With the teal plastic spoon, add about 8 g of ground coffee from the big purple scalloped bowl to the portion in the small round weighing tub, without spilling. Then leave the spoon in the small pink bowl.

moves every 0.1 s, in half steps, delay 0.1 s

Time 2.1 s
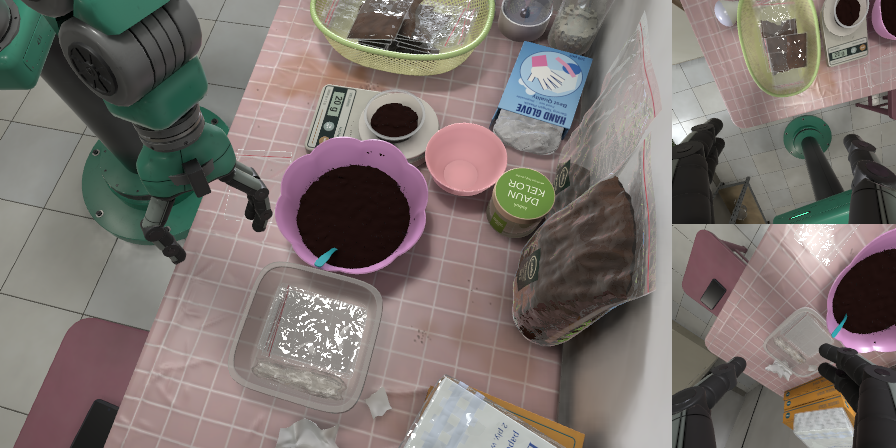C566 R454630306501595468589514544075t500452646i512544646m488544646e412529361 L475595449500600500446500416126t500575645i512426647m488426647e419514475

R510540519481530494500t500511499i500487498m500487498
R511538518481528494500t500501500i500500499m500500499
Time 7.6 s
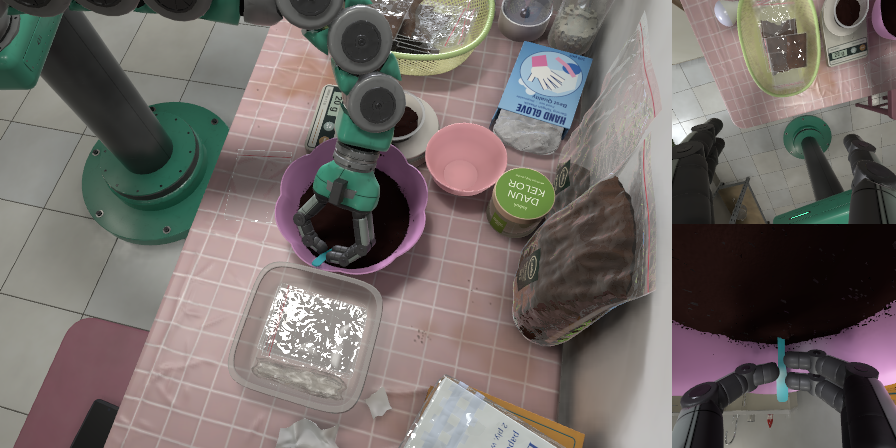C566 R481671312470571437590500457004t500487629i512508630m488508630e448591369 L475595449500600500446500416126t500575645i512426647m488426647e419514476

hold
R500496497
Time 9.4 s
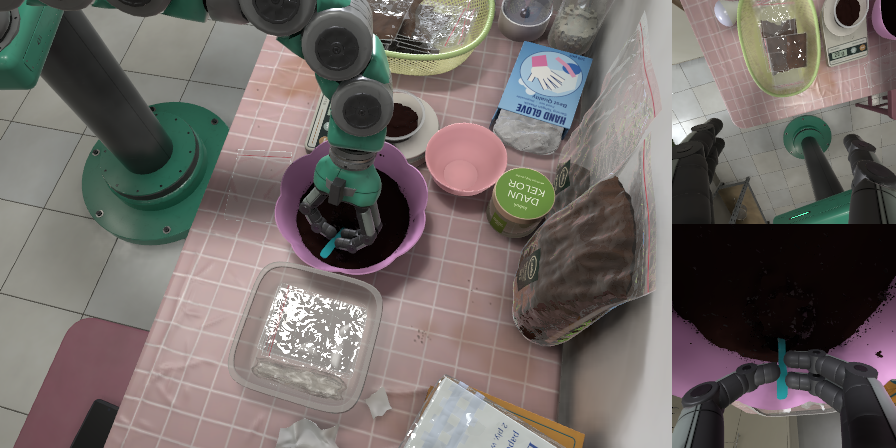C566 R485672319482591463591500458003t500488629i512508631m488508631e441582359 L475595449500600500446500416126t500575645i512426647m488426647e419514476

R503506508533498484500
R503498503533496484500
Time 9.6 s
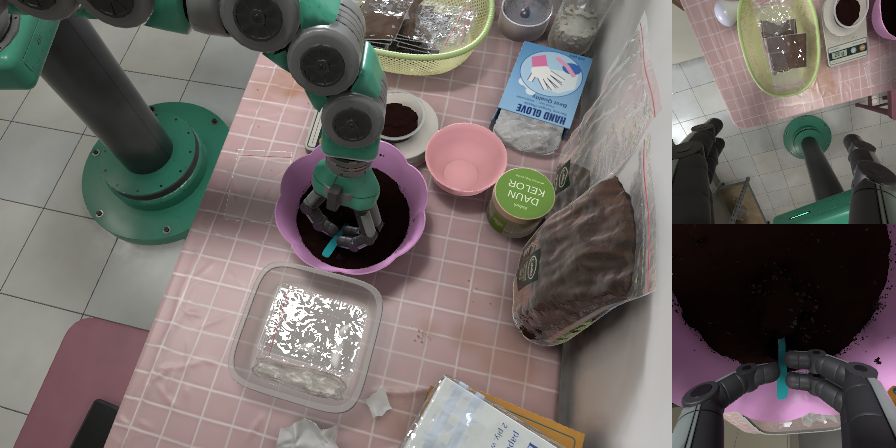C566 R485672320488596474591500458003t500488629i512508631m488508631e438580354 L475595449500600500446500416126t500575645i512426647m488426647e419514476

R506492500533494487500
R508482500529488488500
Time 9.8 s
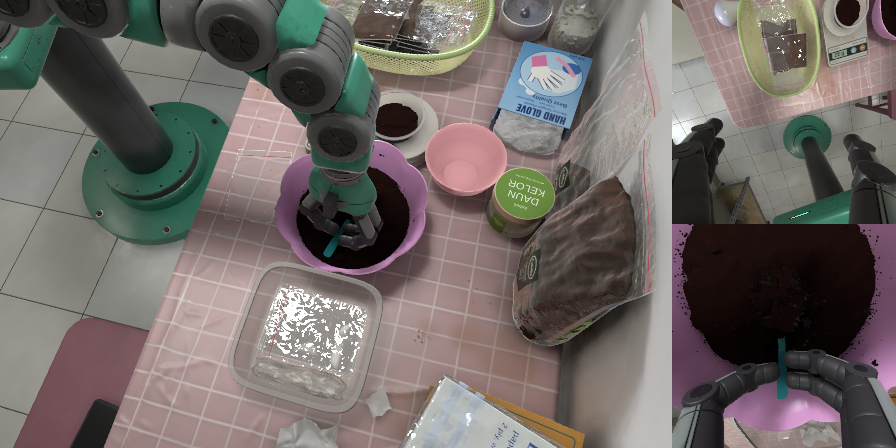C566 R486672321493599485592501460003t500488629i512508631m488508631e434579348 L475595449500600500446500416126t500575645i512426647m488426647e419514476

R513474501522480490500
R517466505514472494500
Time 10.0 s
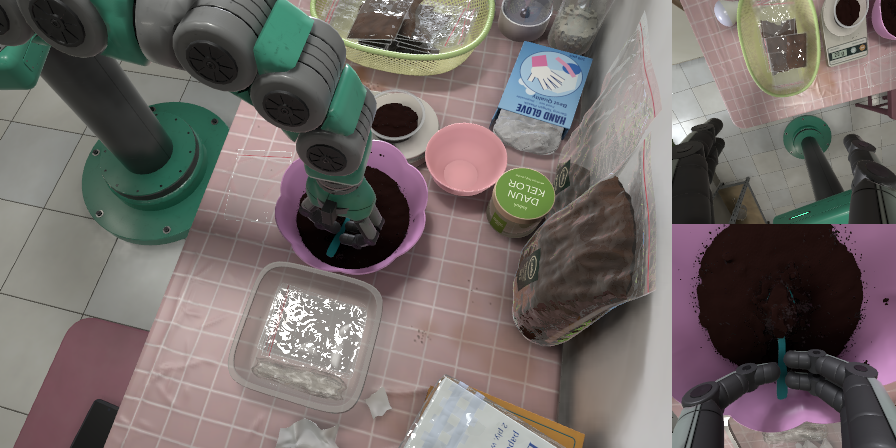C566 R487669321498600493594500467003t500488629i512508631m488508631e432578343 L475595449500600500446500416126t500575645i512426647m488426647e419514476

R519462506507466498500e495510482
R522458509503464500500e501510493
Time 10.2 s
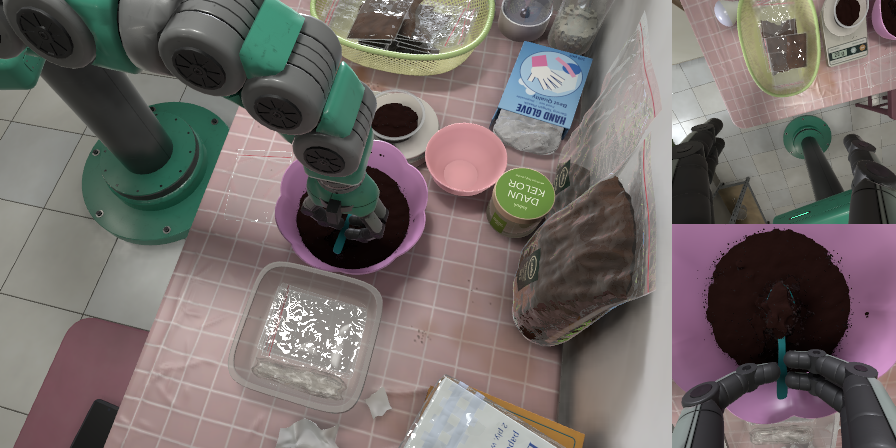C566 R489665322499600496598500479003t500488629i512508631m488508631e431579341 L475595449500600500446500416126t500575645i512426647m488426647e419514476

R522462506500468500500e507506498
R517472507500474500500e509504505
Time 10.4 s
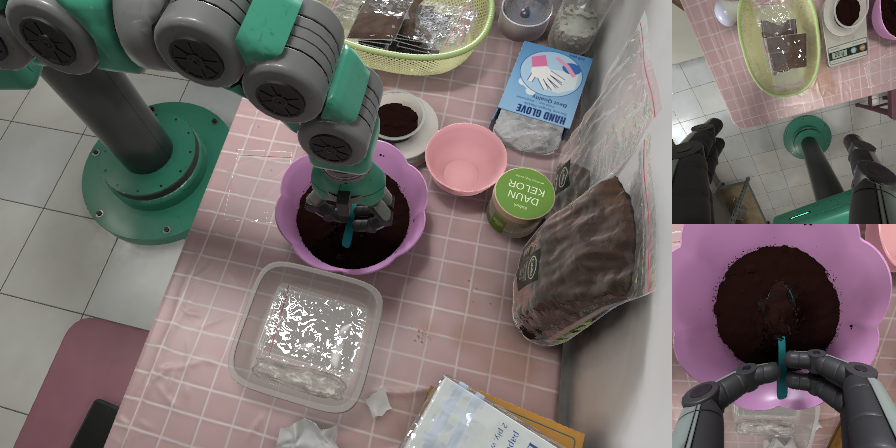C566 R492660323500600495600500491003t500488629i512508631m488508631e432580341 L475595449500600500446500416126t500575645i512426647m488426647e419514476

R512482505499482501500e507504504
R506490502
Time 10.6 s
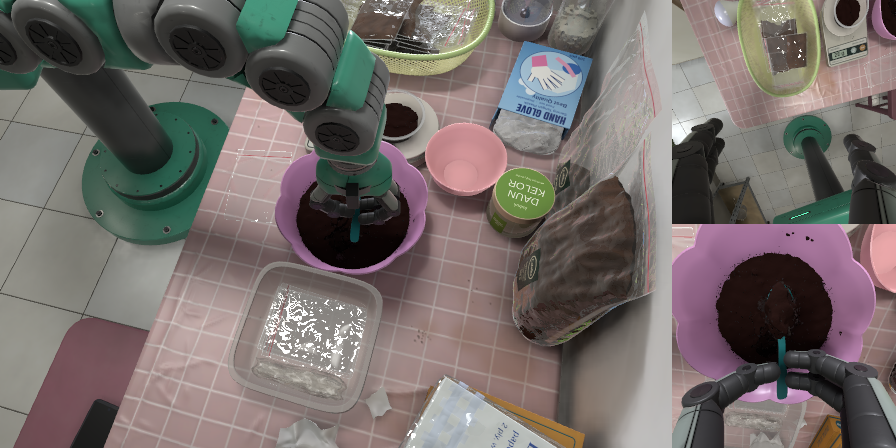C566 R493658323500600495600500499003t500488629i512508631m488508631e432580341 L475595449500600500446500416126t500575645i512426647m488426647e419514475

R504496501500496500500
hold
